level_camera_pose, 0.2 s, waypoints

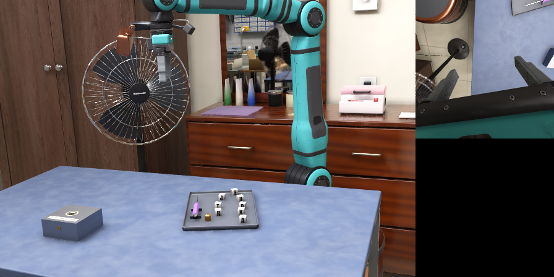R -133 142 1477, 0 100 0, -5 0 -100, 110. Base. Camera 470, -1 22 97, 100 5 0
R467536619500600500495500400110 B500500500

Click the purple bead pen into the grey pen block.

R467537617501600500452500412070
